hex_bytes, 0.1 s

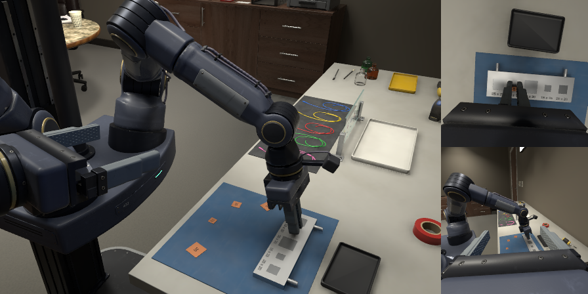R -125 226 392, 65 16 75, 76 -5 -65, 110. L 156 513 571, 22 97 -12, -49 0 -87, 9. Camera 1344, 0 50 87, 100 -1 0

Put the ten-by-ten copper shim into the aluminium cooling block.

80080080080080080000080380080A800800800EB0
